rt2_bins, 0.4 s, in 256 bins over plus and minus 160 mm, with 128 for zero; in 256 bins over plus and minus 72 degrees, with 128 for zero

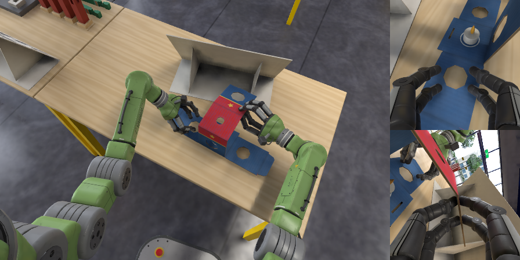R 648 -69 132, 42 91 -7, 36 -9 93, 0, tips 18 -1 143, 18 12 144, -18 17 143, -18 4 141. L 604 105 29, 6 -67 -74, -100 -9 0, 46, tips 18 31 146, 18 -31 147, -18 -31 147, -18 31 147. Base. Camera 165 -45 851, 44 14 -89, 30 -95 1

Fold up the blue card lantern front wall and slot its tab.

0 121 130 118 140 167 130 255 128 128 128 128 128 128 128 128 128 128 128 128 128 128 128 128 128 128 163 128 128 128 128 128 128 128 127 128 128 128 128 128 128 128
